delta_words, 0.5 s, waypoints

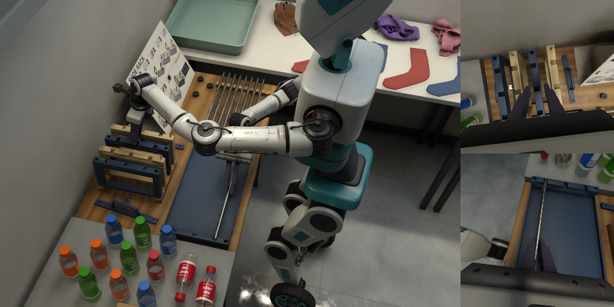R 57 1422 1080, -11 85 -51, -98 0 21, 12. L -281 1258 1183, -19 98 5, 22 -1 98, 37. Base. Camera 2174, 3 75 66, 100 -4 0

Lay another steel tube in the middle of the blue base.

R up 1 near 2 tipaway 0 open 15 L right 0 B500500500
